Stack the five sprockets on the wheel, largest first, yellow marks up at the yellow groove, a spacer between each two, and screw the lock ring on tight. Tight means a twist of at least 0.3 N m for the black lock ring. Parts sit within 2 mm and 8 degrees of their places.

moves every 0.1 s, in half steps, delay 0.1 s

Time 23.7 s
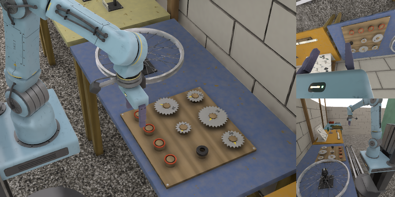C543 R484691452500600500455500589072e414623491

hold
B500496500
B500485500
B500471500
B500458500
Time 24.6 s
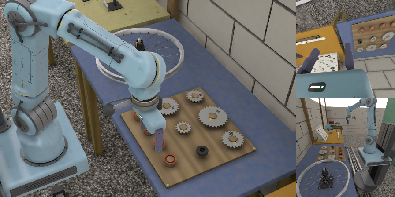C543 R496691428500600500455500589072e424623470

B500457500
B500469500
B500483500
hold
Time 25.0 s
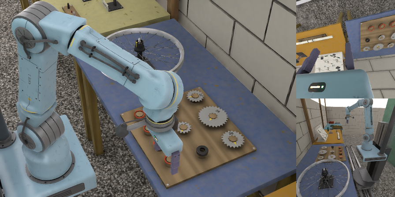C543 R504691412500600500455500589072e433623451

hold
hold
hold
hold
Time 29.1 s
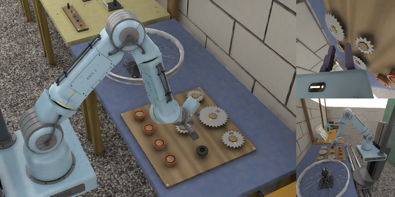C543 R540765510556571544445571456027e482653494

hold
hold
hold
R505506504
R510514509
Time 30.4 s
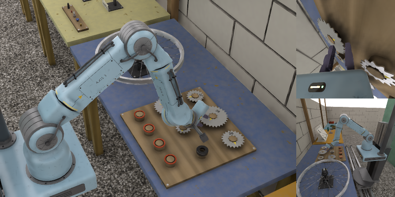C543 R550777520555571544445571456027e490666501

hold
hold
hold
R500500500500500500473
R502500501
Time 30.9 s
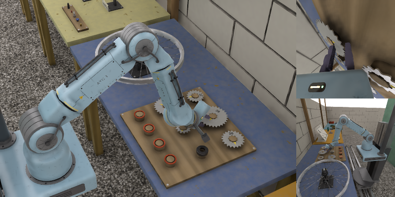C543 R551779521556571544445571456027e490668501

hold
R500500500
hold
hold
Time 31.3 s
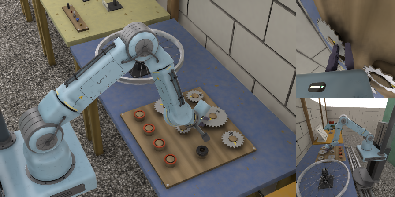C543 R552778521556570544445571456016e490667501

hold
R500506500
R501502502500502500500
R503496503505502495500
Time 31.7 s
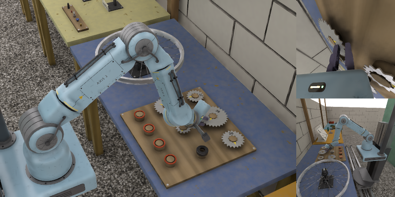C543 R552778521557569545446572457014e490667502

R505490505511500489500
R505482505516500479500
R505476505519500476500
R505470504518500478500
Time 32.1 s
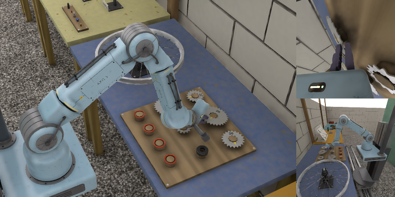C543 R553774522564558550455581464008e491668501

R500460506515500481500
R491448510512502487500
R481434524509504488500
R471428538506506491500
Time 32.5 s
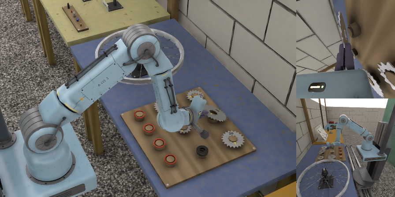C543 R553765524572541556468591475001e491666498

R459430553504510493500
R448438562504512493500
R439446571504510493500
R436454574504510493500
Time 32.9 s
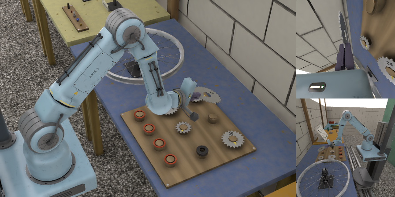C543 R544750534578535552472594480001e478655504

R435460578506512491500
R435466580505512491500
R435468580504510493500
R433470579504510493500
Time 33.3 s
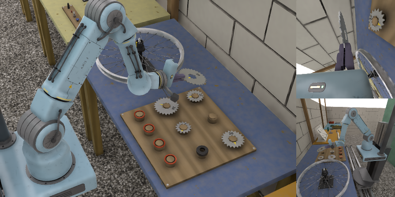C543 R530741551584528546476596486001e463650515

R433474579505512491500
R433476579505512491500e438504543
R432478581504512493500
R433480579504512493500
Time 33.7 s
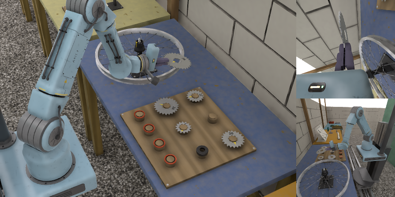C543 R516735569589521540481598491001e449649524

R431482579503510490500
R430484581503510490500
R432486581504512493500
R430490582502512492500e451532543
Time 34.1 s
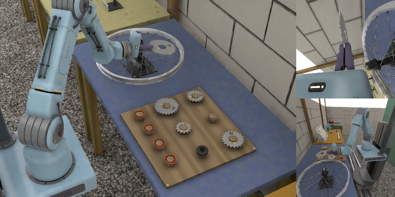C543 R501731586593515533486599494001e435652534

R430492581503510490500e455538544
R433498577503510490500e457544544
R439504572502508492500
R448512562501506496500
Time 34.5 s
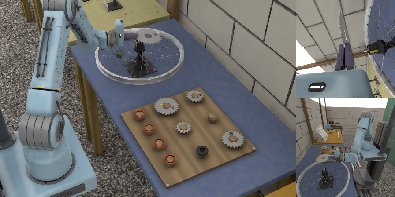C543 R484730606597508524492600498001e423663545

R463518544
R478520527501502498500
R490518514
R497512503
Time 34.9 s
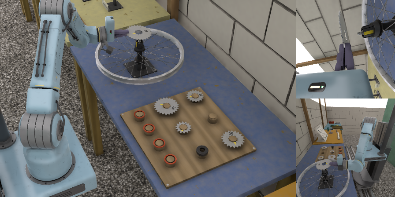C543 R477733615597507522494600498001e419669550

R500506500
hold
hold
hold
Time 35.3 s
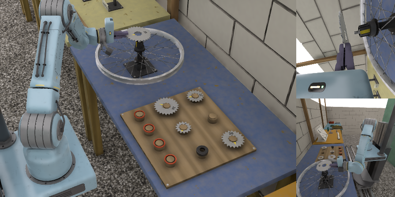C543 R477735615597506522494600498001e419670550

R502502501501498498500
R503506503501498496500
R505510504
R503510503501498496500
R504510501
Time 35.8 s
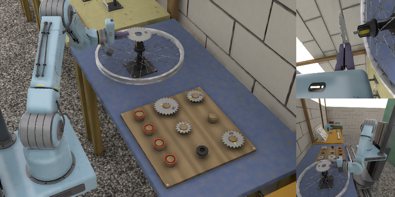C543 R477736616597505523495600498001e419672551

R501508502
hold
hold
hold
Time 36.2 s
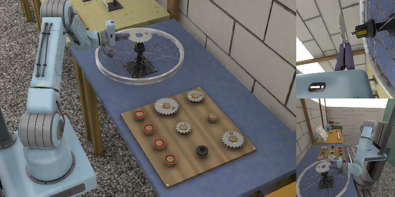C543 R478738616597504523497600499001e419673552

R500504500
R500512500
R500522500501502498500
R500528500
R500530500
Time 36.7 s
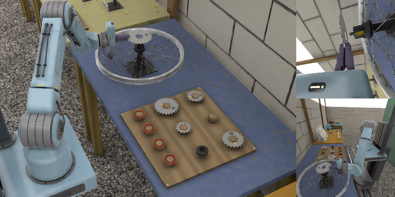C543 R478740616597503523497600499001e419675553

R501526498
R500524500
R500522500
R500526500
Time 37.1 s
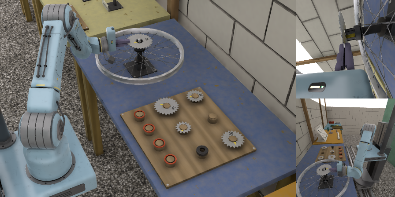C543 R478746616597502523499600499001e418681556

R500530500497500503500
R500530500
R500524500
R498520499
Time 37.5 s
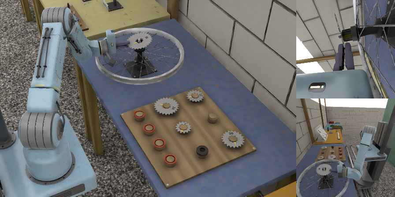C543 R478748616597499522501600500004e418683557

hold
hold
hold
R501510498
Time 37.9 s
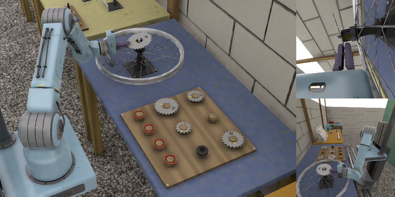C543 R477750616597500523500600499004e417684557

R504502499
R504490499
R504480499
R504472499
